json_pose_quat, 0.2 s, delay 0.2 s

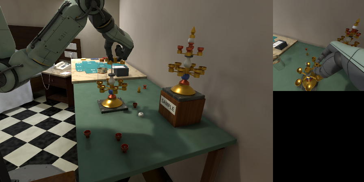R 460 162 251, -20 48 -85, 94 34 -3, 5, tips 19 38 149, 22 71 150, 8 54 76, -13 51 68. Base. Camera 493 -496 366, 9 93 -37, 100 -8 5
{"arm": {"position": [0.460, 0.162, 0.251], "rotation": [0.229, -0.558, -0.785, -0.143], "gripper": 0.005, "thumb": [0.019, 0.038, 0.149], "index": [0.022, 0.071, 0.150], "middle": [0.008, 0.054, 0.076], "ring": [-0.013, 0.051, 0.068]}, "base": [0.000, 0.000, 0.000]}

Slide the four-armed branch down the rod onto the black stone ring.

{"arm": {"position": [0.444, 0.206, 0.271], "rotation": [0.212, -0.565, -0.783, -0.151], "gripper": 0.000, "thumb": [0.021, 0.051, 0.145], "index": [0.023, 0.059, 0.147]}}
